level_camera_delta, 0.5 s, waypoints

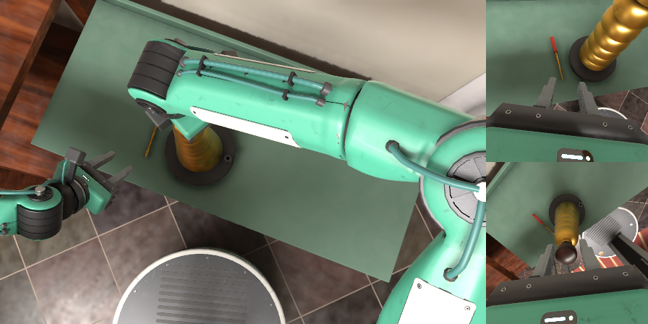R -93 741 183, 0 100 0, 65 0 -76, 43. L -253 926 129, 40 77 50, 78 0 -63, 38. Base. Camera 1081, 1 99 14, 100 -1 0

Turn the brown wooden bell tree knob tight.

R500500500500377500500 L500500500 B500500500
